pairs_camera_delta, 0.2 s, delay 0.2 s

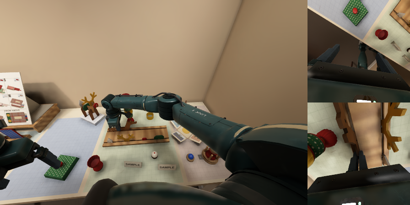R -215 159 633, 0 78 63, 7 63 -78, 5. L -351 203 293, 0 78 63, 92 -25 31, 110. Base. Head -24 39. Camera 560, 0 -78 -63

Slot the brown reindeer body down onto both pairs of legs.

R: position x=+0 y=-10 z=-9 grip=-5 | base forward=+0 left=+0 turn_left=+0.0 | head pan=+0.1 tilt=+0.0
